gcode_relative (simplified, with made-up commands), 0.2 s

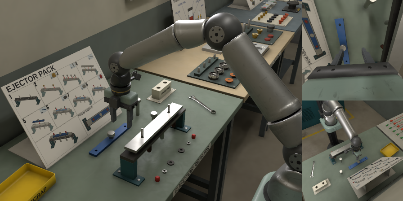R 640 -15 94, 1 0 -100, -100 0 -1, 57. Camera 10 841 795, 44 -74 -50, -86 -52 1

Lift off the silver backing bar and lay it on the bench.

G91 G1 X-35.5 Y-7.7 Z22.1 A0.0 B0.0 C0.0 S57.7
